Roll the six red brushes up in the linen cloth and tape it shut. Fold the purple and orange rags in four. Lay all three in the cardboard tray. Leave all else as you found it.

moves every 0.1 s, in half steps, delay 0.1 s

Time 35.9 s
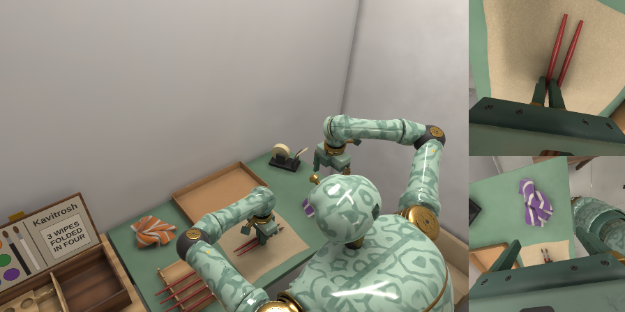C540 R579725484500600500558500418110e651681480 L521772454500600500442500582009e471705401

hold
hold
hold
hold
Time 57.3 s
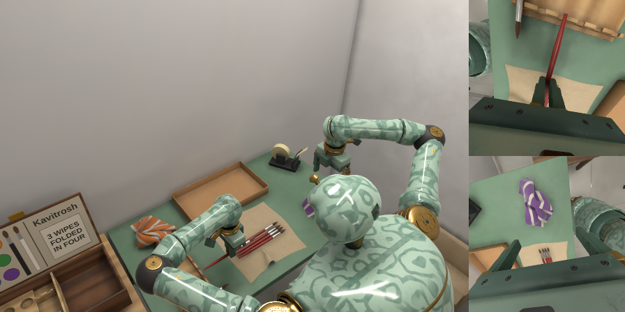C540 R579725484500600500558500418110e651681480 L498760437500600499441500581009e454697380

L566500573
L566500573503498499500
L563500569
L552508556
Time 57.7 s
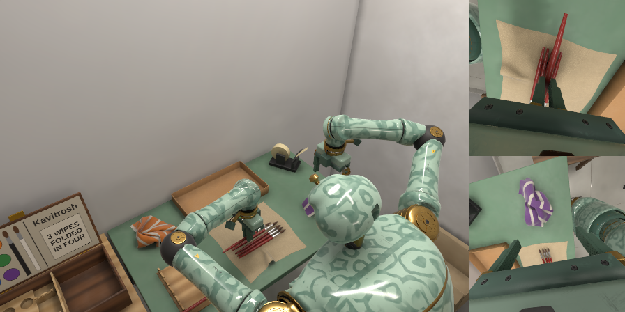C540 R579725484500600500558500418110e651681480 L512760453500600499440501580009e466697397

L537520542
L520532522
L505538507
L497532501
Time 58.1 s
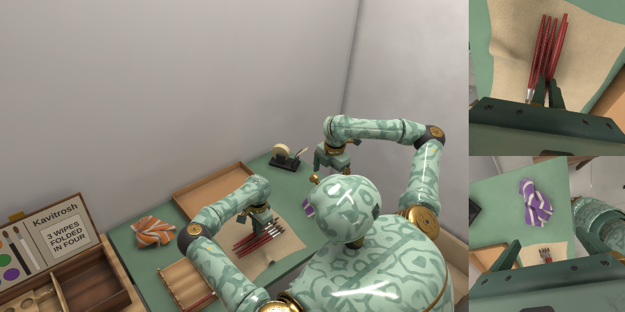C540 R579725484500600500558500418110e651681480 L517766459500600500440500580009e472702402

L498520499
hold
L501502498
hold
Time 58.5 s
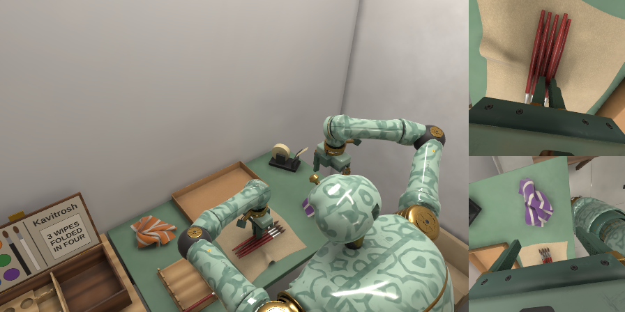C540 R579725484500600500558500418110e651681480 L517769459500600500440500580009e472704402

hold
L498498499500500500510
L500498500500500500506
hold
hold
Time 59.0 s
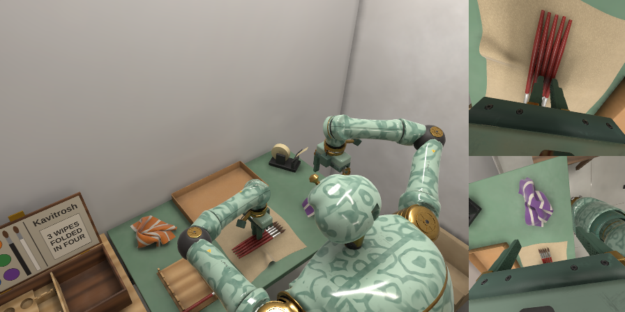C540 R579725484500600500558500418110e651681480 L517769459500600500440500580015e472704402

L499488497
L499468497
L498454495
L494456490
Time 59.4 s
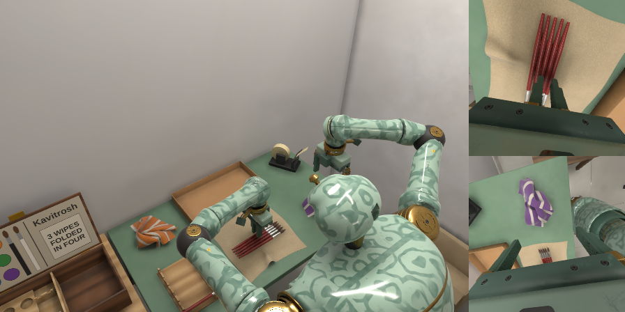C540 R579725484500600500558500418110e651681480 L517763458500600500440500580015e471700401

L481468472
L462482447
L448492428500500500503
L442496420
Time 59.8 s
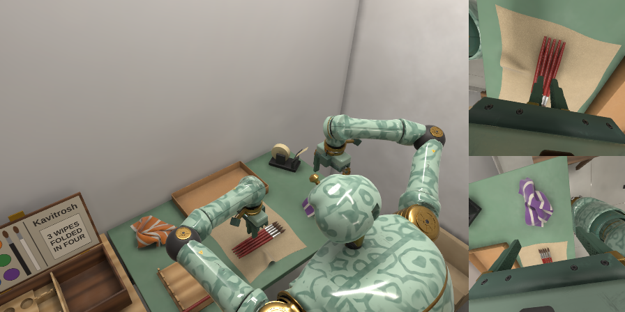C540 R579725484500600500558500418110e651681480 L509759448500600501440499580016e462696392

L443500418
L443502418497502501500
L442500418
L442500418
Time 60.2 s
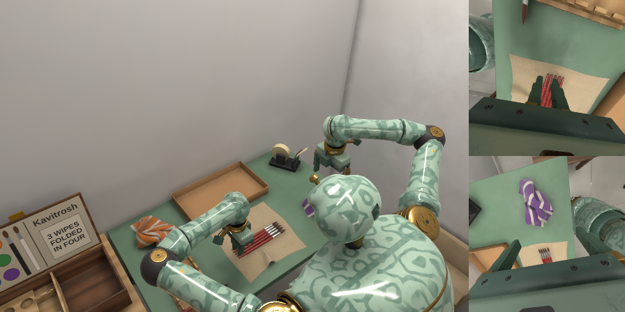C540 R579725484500600500558500418110e651681480 L497759431500600501441499581018e451696374

L442502418
L442502420498502499503
L442500420
L442500418
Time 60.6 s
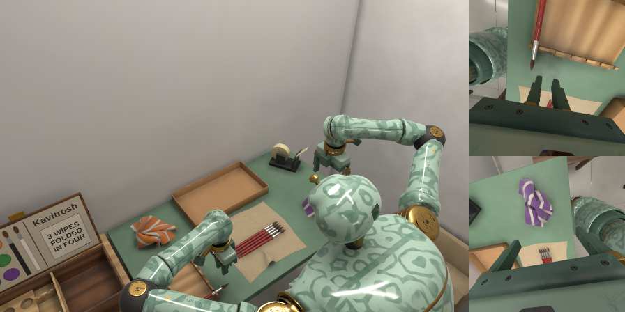C540 R579725484500600500558500418110e651681480 L484759414501600501442500581021e444697352

L442500418499500502500
L443502418
L453510435
L473524461497502501500
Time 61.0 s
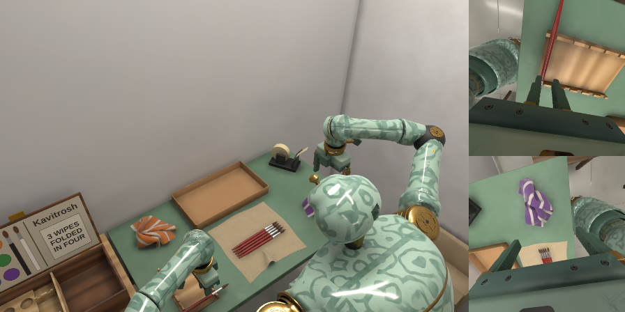C540 R579725483500600500558500418110e651681480 L473760397500600501441499581021e444700330

L489526483
hold
hold
hold
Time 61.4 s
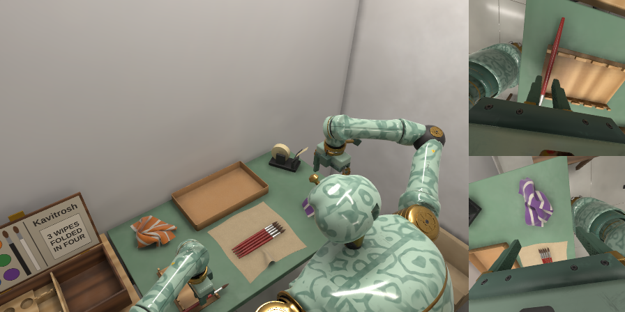C540 R579725484500600500558500418110e651681480 L471763395500600500442500582021e444701328

L500510500
L500520500
L500522500
L501520498
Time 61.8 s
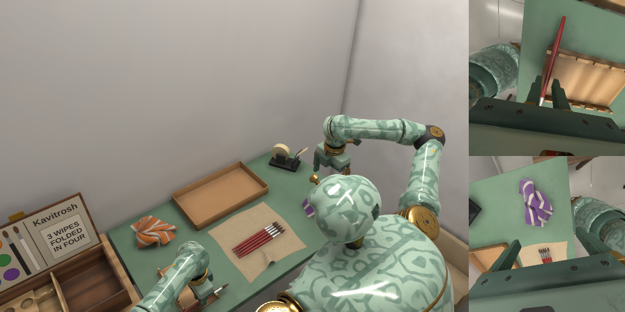C540 R579725484500600500558500418110e651681480 L471766395500600500442500582021e444703328

hold
hold
L500500500
L500500500500500500487
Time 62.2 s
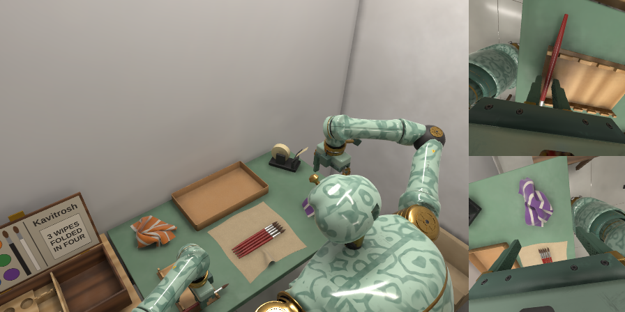C540 R579725484500600500558500418110e651681480 L471768395500600500442500582021e444703328

hold
hold
hold
L500500500502500501497
L500500500500500500505
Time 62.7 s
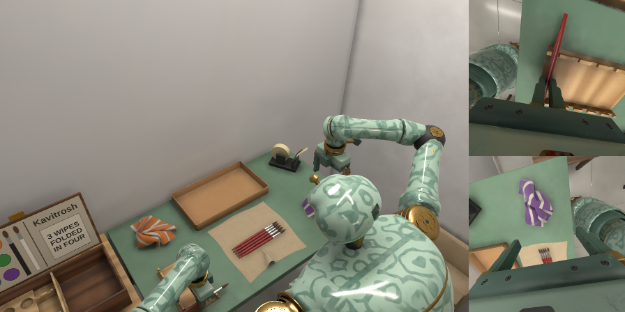C540 R579725484500600500558500418110e651681480 L471768395500600500442500582009e444703328

L501498498500500500500
hold
hold
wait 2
L502476501
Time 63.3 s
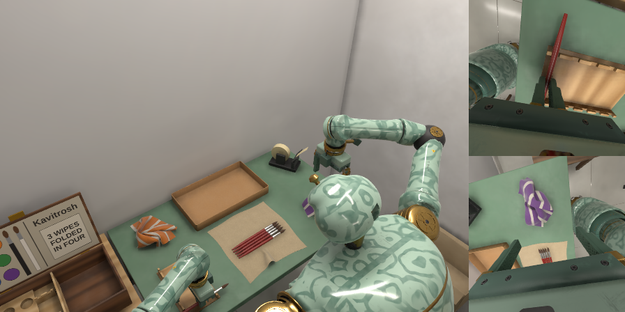C540 R579725484500600500558500418110e651681480 L471768395500600500442500582009e444703328

L505456503
L518458518
L532472537
L546486558
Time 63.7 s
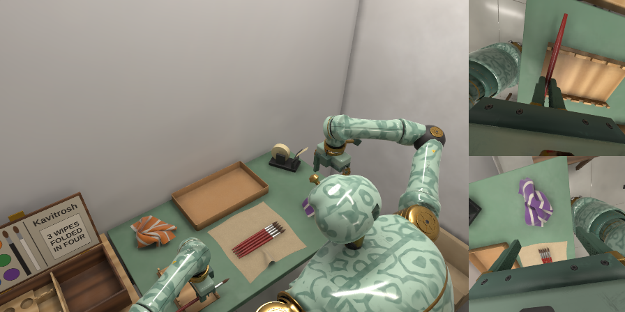C540 R579725483500600500558500418110e651681480 L474761398500600500442500582009e443700334

L556494570
L562498575501498498500e509484608
L564500576
L563500578
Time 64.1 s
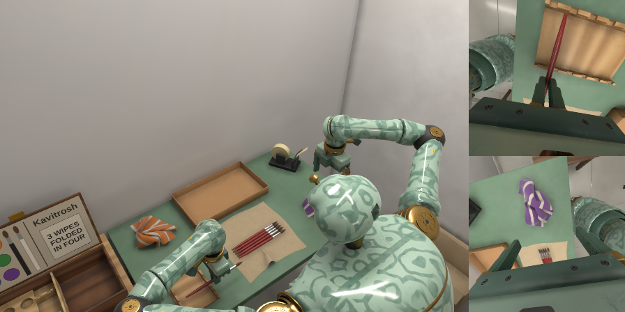C540 R579725484500600500558500418110e651681480 L486760414500600499442501581009e445697357

L561498577
L562500575
L564500576503498499500
L563500578
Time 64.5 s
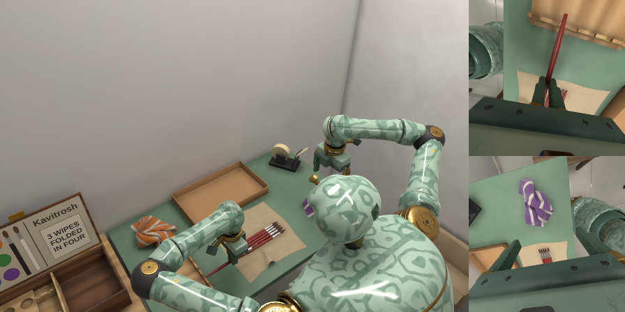C540 R579725484500600500558500418110e651681480 L499760430500600499441501581009e453696378

L563498578
L562498575
L560502574
L551510563
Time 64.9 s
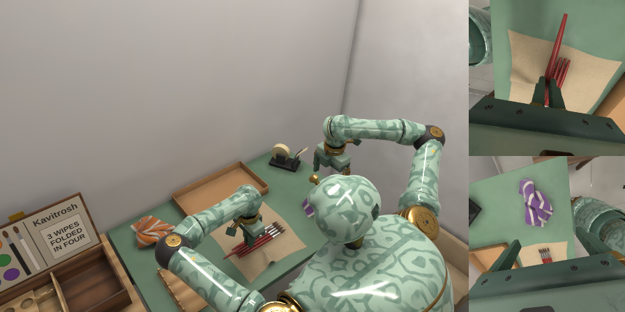C540 R579725484500600500558500418110e651681480 L513760447500600499441500581009e466696396

L537518546500498500500
L519530524
L505538507503500499500
L500532500
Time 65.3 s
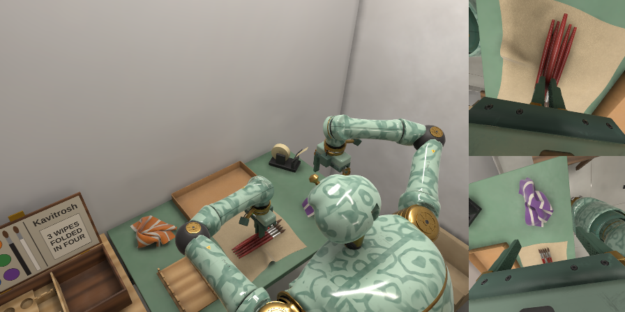C540 R579725484500600500558500418110e651681480 L519765455500600499440501580009e471700402

L498520499
L500510500
hold
hold
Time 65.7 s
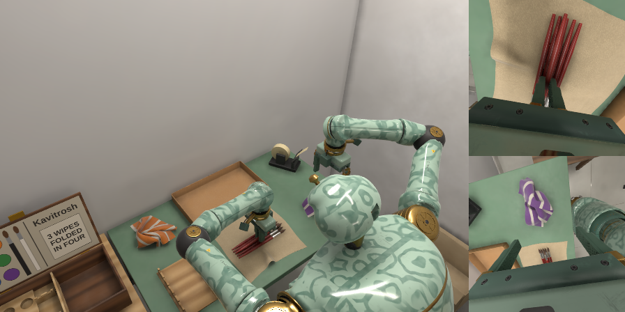C540 R579725484500600500558500418110e651681480 L519769456500600500440500580009e471702402

hold
L501498498500500500510
L501498498500500500506
hold
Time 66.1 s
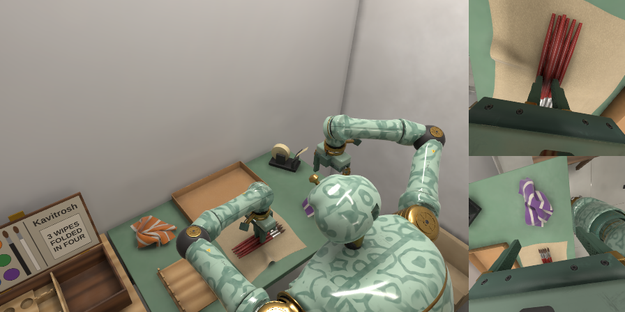C540 R579725484500600500558500418110e651681480 L519769456500600500440500580015e471702401

hold
L501488498
L502468496
R495504493500500500493 L502460492
